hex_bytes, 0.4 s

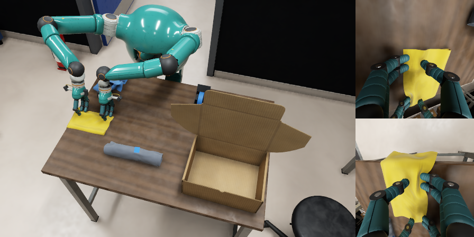R -488 1161 909, -9 94 -32, 23 33 91, 22, tips 0 -20 145, 12 19 147, -12 19 147. L -353 1161 878, -8 94 -33, -24 -34 -91, 23, tips 0 21 146, 12 -19 147, -12 -20 146. Base. Camera 1184, 1 80 60, 100 -1 0

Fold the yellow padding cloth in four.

7E370977E800800800D3A8008008008007EE7FC8007F27FB7DD90577B800800800D118008008008008017F48008137FE800800800
